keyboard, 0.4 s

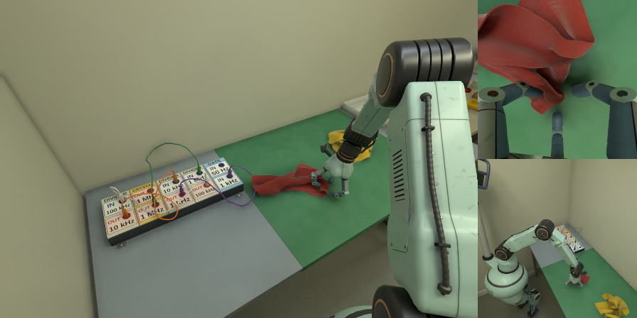R 329 658 592, -14 99 1, 99 14 -10, 50, tips 0 -33 134, 29 16 134, -29 17 134. Base. Camera 671, 1 66 75, 100 -1 0

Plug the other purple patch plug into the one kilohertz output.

> r30 s3
